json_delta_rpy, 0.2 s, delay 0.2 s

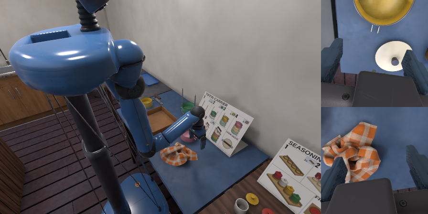R 419 -244 994, 5 -1 -100, -4 -100 0, 94. L 374 544 982, -1 0 -100, -5 -100 0, 94. Base. Camera -90 -764 1749, 39 73 -57, 86 -51 -6

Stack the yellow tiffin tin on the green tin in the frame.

{"left": {"position": {"x": 24.5, "y": -23.4, "z": -34.3}, "rotation": {"roll": -0.1, "pitch": 0.1, "yaw": -0.9}, "grip": 0.57}}
